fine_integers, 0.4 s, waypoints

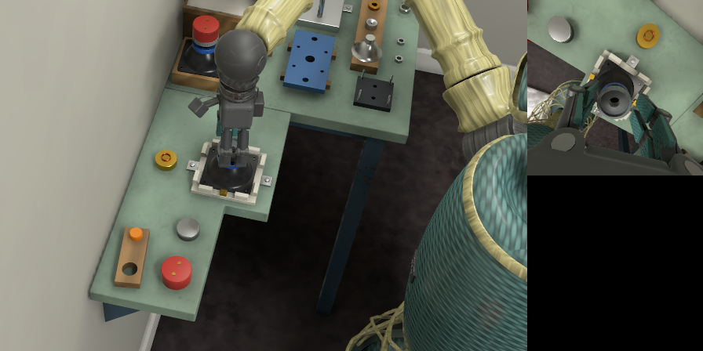R 576 -133 91, 1 0 -100, 27 -96 0, 64. Camera 439 853 1273, 4 -62 -79, -98 -18 9
57620,-13283,9109,31120,4295,93,6383

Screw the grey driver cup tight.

57576,-13189,9064,26496,16788,43,6386
